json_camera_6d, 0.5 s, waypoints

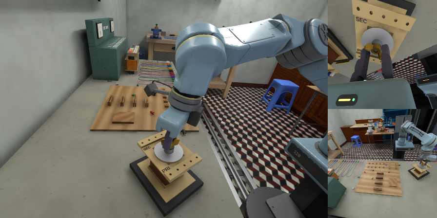R 21 66 375, -22 86 47, 42 -35 84, 26. Base. Camera 377, 9 -86 -51
{"arm": {"position": [0.021, 0.066, 0.375], "rotation": [-0.881, -0.382, 0.279, 0.417, -0.349, 0.839], "gripper": 0.026}, "base": [0.000, 0.000, 0.000]}

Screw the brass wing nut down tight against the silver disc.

{"arm": {"position": [0.023, 0.068, 0.374], "rotation": [-0.756, -0.457, 0.468, 0.614, -0.249, 0.749], "gripper": 0.026}, "base": [0.000, 0.000, 0.000]}
